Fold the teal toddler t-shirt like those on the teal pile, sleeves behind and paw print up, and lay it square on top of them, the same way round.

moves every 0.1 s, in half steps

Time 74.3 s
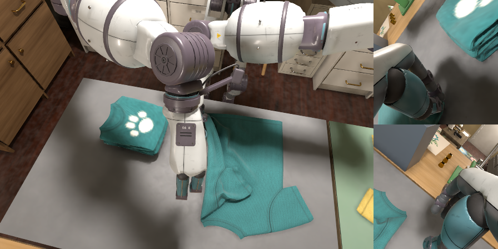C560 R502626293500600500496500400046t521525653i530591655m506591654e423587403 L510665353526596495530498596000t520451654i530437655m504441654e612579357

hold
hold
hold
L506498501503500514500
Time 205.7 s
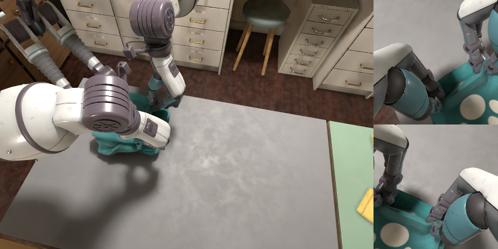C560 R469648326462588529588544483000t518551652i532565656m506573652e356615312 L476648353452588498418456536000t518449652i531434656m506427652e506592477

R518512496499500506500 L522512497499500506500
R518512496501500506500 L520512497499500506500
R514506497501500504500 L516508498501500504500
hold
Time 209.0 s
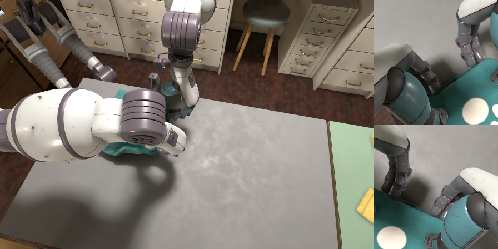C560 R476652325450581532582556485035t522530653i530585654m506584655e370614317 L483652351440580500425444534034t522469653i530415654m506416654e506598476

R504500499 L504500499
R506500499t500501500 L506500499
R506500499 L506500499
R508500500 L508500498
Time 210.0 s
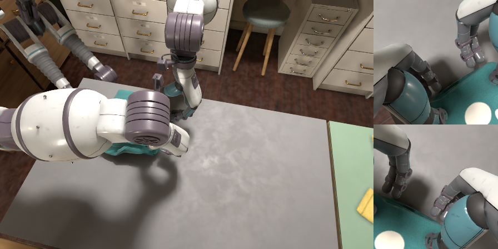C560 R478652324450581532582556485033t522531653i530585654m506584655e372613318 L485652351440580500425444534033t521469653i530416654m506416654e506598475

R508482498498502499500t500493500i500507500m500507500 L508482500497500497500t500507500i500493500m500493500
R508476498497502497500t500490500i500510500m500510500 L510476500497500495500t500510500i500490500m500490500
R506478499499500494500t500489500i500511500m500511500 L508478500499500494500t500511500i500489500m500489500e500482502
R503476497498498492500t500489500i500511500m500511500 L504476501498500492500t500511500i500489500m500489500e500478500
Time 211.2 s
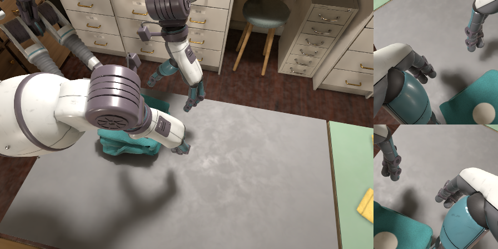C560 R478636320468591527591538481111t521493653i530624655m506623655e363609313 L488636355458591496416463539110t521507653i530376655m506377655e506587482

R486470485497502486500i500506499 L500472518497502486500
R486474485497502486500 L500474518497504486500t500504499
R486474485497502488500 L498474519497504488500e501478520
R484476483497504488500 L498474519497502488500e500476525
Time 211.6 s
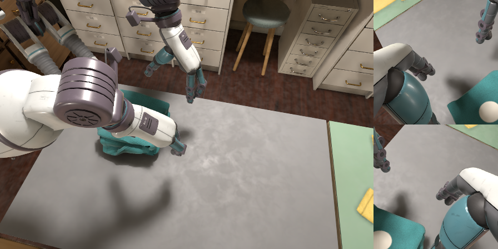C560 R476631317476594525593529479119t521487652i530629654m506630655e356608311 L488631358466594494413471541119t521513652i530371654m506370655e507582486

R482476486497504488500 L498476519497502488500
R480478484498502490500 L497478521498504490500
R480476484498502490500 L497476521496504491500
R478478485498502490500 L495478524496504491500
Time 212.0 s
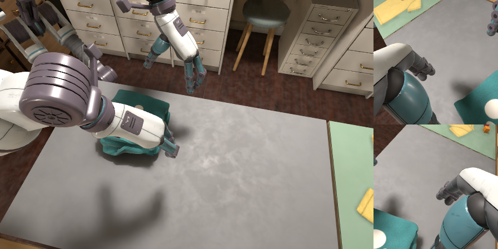C560 R472626313485596523595521476119t521487652i530629654m506630655e348609309 L488626362473596492412479543119t521514652i530371654m506370655e507579491

R475480483495504489500 L495478524498502490500
R473480482495504489500 L495480524498502490500
R471480482498504490500 L493480522498504490500
R471480482498504492500 L495480524498504490500
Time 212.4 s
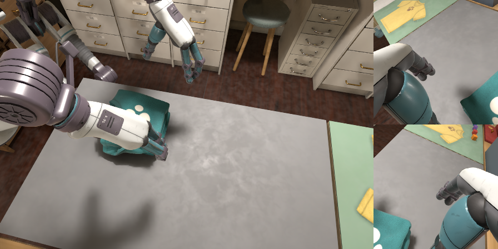C560 R467621309494598520595512473119t521487652i530630654m506630655e340609307 L487621368481598490412488546119t521514652i530371654m506370655e507577496

R473482484498504492500e460494495 L495482524498504492500
R483490490 L496490517
R493496496500500498500 L499498506500502498500
hold
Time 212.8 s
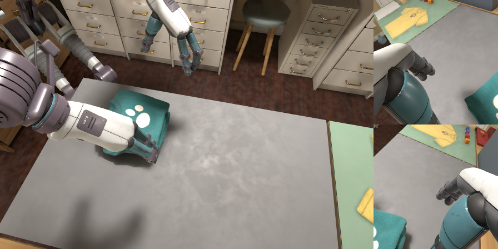C560 R463618307498598519595508471119t521487652i530630654m506630655e334608307 L486618371485598489413492548119t521514652i530371654m506370655e507576500

hold
hold
hold
hold
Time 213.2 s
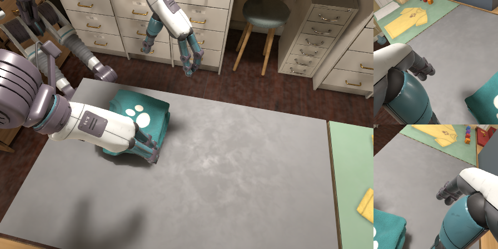C560 R463618307498598519595508471119t521487652i530630654m506630655e334608307 L487619371485598489413492548119t521514652i530371654m506370655e507576500

R500498502
hold
L500500500
hold
hold
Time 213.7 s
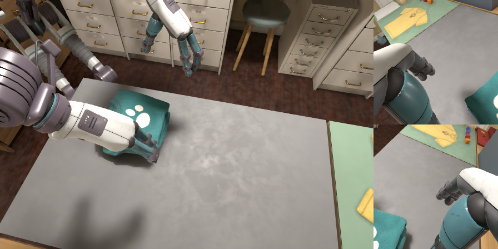C560 R463618307498598519595508471119t521487652i530630654m506630655e334608307 L487618371485598489413492548119t521514652i530371654m506370655e507576500

hold
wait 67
R497502495502504501500
R494502491505510505500
R491502490508512506500
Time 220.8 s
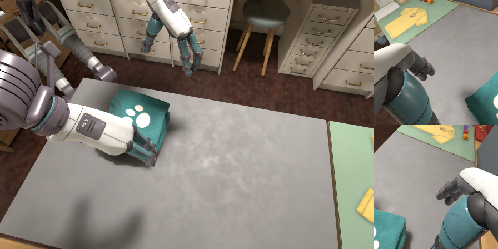C560 R462618306497597522594511467119t521487652i530630654m506630655e334608307 L487619371485598489413492548119t521514652i530371654m506370655e507576500

R491502490508514506500
R491506490508516508500
R489506490510516508500
R490506492511516510500
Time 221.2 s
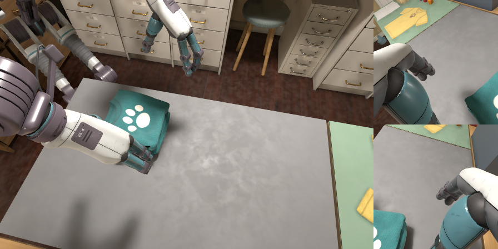C560 R460619305494596528589517459119t521487652i530630654m506630655e334607307 L487619371485598489413492548119t521514652i530371654m506370655e507576500

R488508493511518510500
R490508494511520510500
R488510495513520511500
R488510495513520511500
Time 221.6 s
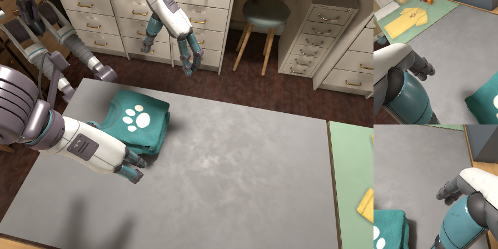C560 R457621304492592539580530448119t521487652i530630654m506630655e335607307 L487618371485598489413492548119t521514652i530371654m506370655e507576500

R488512495513520511500
R487512497513522511500
R487514499513522511500
R485514499513522513500
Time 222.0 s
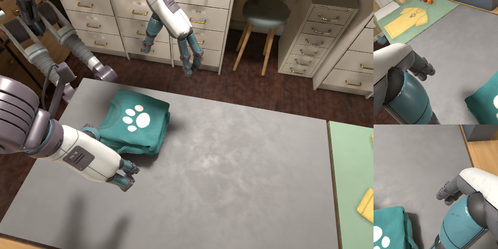C560 R455624304492587549568541439119t521487652i530630654m506630655e335607307 L487618371485598489413492548119t521514652i530371654m506370655e507576500

R487516499513524513500
R488516501513524513500
R488518503513524513500
R486516503513524511500
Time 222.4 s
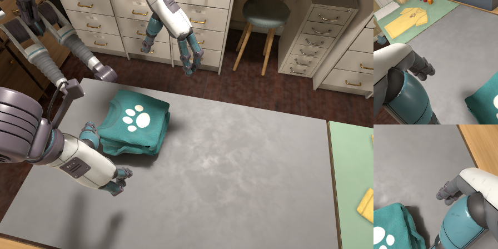C560 R452627304494580560552554434119t521487652i530630654m506630655e334608307 L487619371485598489413492548119t521514652i530371654m506370655e507576500

R486518503513522511500
R487518505513522513500
R489518507515524513500
R487518507515524513500
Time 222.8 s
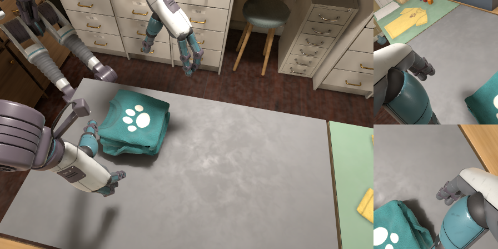C560 R450630306497574567537563432119t521487652i530630654m506630655e333609307 L487619371485598489413492548119t521514652i530371654m506370655e507576500

R487520507513522511500
R488520509513520511500
R488520511513522511500
R490518511513522511500e487500499
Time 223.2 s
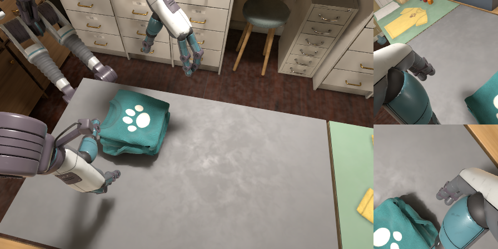C560 R447634308504566575518574435119t521487652i530630654m506630655e332612307 L487619371485598489413492548119t521514652i530371654m506370655e507576500

R490518511513520511500e487500499
R491518513511518510500e492508500
R491520514511518510500
R491518514511518510500
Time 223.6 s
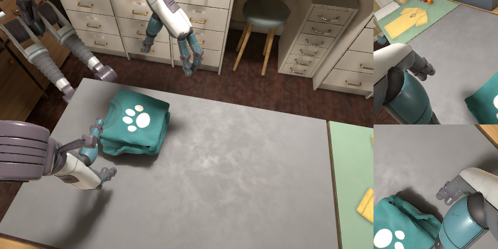C560 R446638311510560580504580440119t521487652i530630654m506630655e330613306 L487618371485598489413492548119t521514652i530371654m506370655e507576500

R491518514511516510500
R493516514510514508500
R493516514508514508500
R495516514508512506500
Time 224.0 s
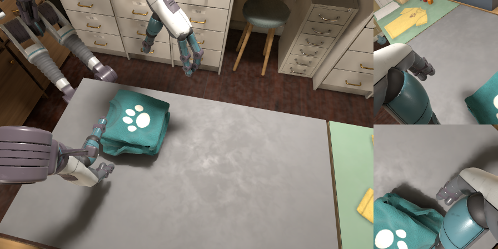C560 R444641315516555582492584446119t521487652i530630654m506630655e328615307 L487619371485598489413492548119t521514652i530371654m506370655e507576500

R495514514507510504500
R498510509505506503500
hold
hold
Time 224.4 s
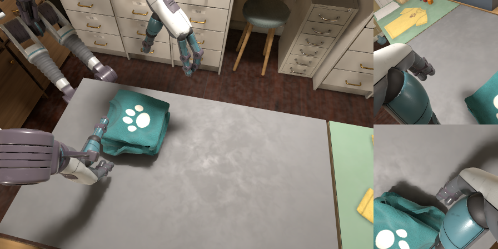C560 R444643316518553583489585448119t521487652i530630654m506630655e327617307 L487619371485598489413492548119t521514652i530371654m506370655e507576500

hold
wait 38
Rt505498500
Rt514484494
Rt513476489
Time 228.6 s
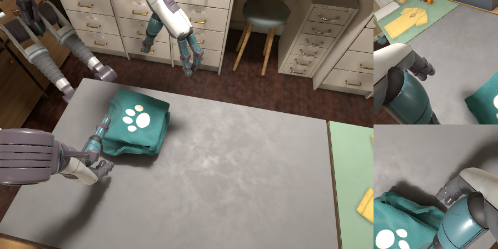C560 R444643316518553583489585448119t530478649i530630654m506630655e327616307 L487619371485598489413492548119t521514652i530371654m506370655e507576500

Rt513478489
Rt512487492
Rt512495495
Rt514497496
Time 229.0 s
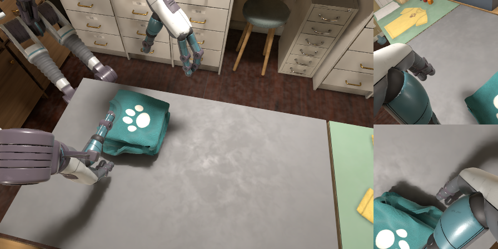C560 R444643316518553583489585448119t546462639i530630654m506630655e327616307 L487619371485598489413492548119t521514652i530371654m506370655e507576500

Rt512498496
Rt509499498
Rt511499497
Rt510499497
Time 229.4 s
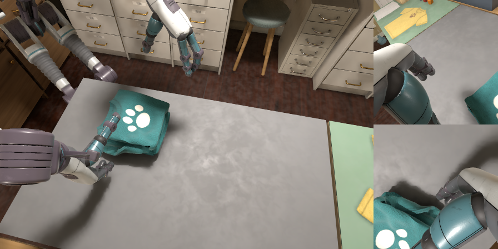C560 R444643316518553583489585448119t561464638i530630654m506630655e327616307 L487619371485598489413492548119t521514652i530371654m506370655e507576500

Rt514498494
Rt513497493
Rt513497493
Rt514499493
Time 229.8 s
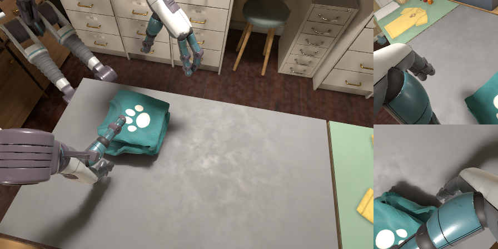C560 R444643316518553583489585448119t576464633i530630654m506630655e327616307 L487619371485598489413492548119t521514652i530371654m506370655e507576500

Rt513499492
Rt512496490
Rt515497488
Rt516501489
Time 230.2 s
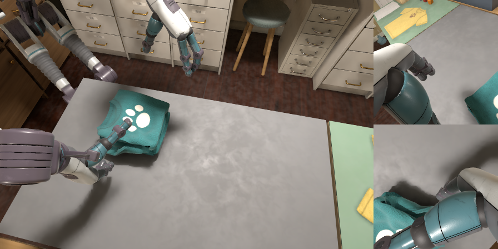C560 R444643316518553583489585448119t596467623i530630654m506630655e327616307 L487619371485598489413492548119t521514652i530371654m506370655e507576500

Rt513501490
Rt511500489
Rt512501489
hold
